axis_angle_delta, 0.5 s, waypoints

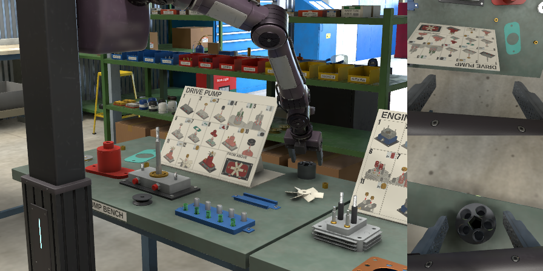R 648 -290 59, 54 17 -82, 30 -95 0, 78. L 505 89 550, 0 0 -100, 0 100 0, 110. Base. Camera -911 -1269 574, 72 66 -23, 68 -74 -1

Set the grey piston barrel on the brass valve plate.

right position: 0.0 0.1 -2.6; rotation: -0.32 -0.78 -0.53 0.1
left position: 0.0 0.0 0.0
base: 0.0 0.0 0.0
